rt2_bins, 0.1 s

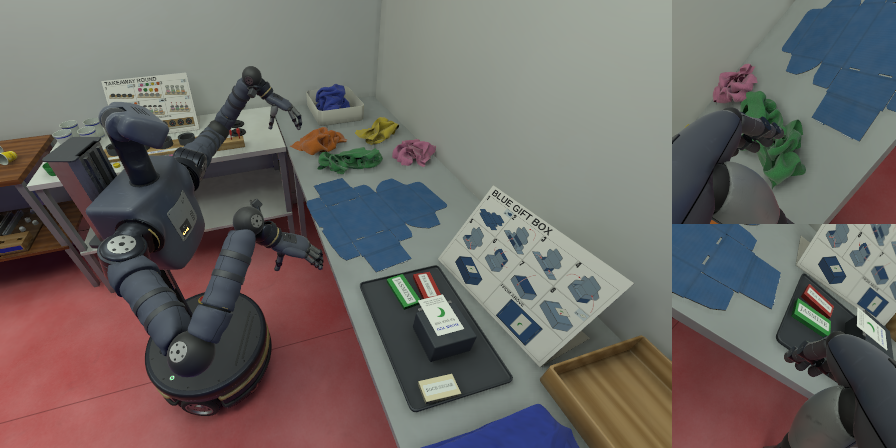R 495 -148 143, 0 0 -100, 97 26 0, 96, tips 15 -12 123, 21 106 124, 4 106 125, -13 107 122, -28 104 102. L 371 508 251, 0 0 -100, -100 0 0, 96, tips 15 12 123, 21 -106 124, 4 -106 125, -13 -107 122, -28 -104 102. Base. Camera 638 -794 867, -4 75 -66, 100 3 -2

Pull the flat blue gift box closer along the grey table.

0 128 128 128 128 128 128 0 128 128 128 128 128 128 128 128 128 128 128 128 128 128 128 128 128 128 128 128 128 0 128 128 128 128 128 128 128 128 128 128 128 128 128 128 128 132 128 138
